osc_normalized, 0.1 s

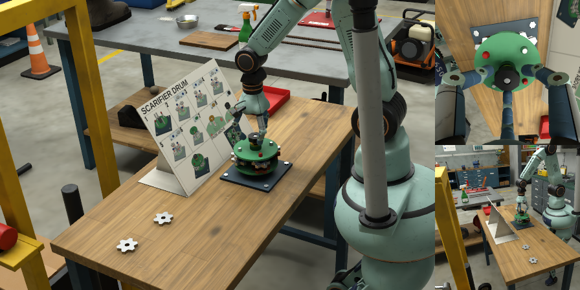R 339 8 134, -1 0 -100, 78 -62 0, 51, tips 0 -33 146, 29 17 147, -29 17 147. Base. Camera -364 1314 975, 47 -73 -50, -86 -51 -7

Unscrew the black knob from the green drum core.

[0.000, 0.000, 0.000, -0.007, -0.002, -0.358, 0.28, 0.000, 0.000, 0.000, 0.000, 0.000, 0.000, 0.000, 0.000, 0.000, 0.000, 0.000, 0.000]
